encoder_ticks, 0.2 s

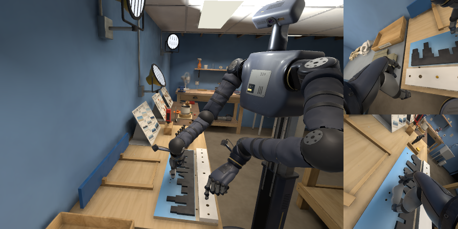R joints 32 0 -51 61 8 -115 151, 465 -102 66, 1 2 -100, -35 -94 -2, 65, tips 14 6 124, 24 85 125, 6 86 125, -10 43 56, -22 42 51. L joints 57 43 -117 124 4 -82 117, 361 161 123, 0 -1 -100, -98 -17 0, 52, tips 15 -1 125, 15 -92 126, 6 -44 74, -10 -40 66, -22 -39 60. Torso joints 930. Base. Camera 704 700 614, -25 -93 -27, -97 25 4
2414,2044,1469,2737,2135,740,3763,65,14,6,124,24,85,125,6,86,125,-10,43,56,-22,42,51,2702,2540,719,3458,2089,1111,3374,52,15,-1,125,15,-92,126,6,-44,74,-10,-40,66,-22,-39,60,930,0,0,2048

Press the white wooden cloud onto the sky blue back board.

2433,2044,1435,2720,2174,738,3790,50,15,25,123,23,76,126,6,76,124,-10,43,55,-21,41,51,2702,2541,719,3459,2089,1111,3374,51,15,-1,125,15,-93,126,6,-44,74,-10,-41,65,-21,-39,60,930,0,0,2048
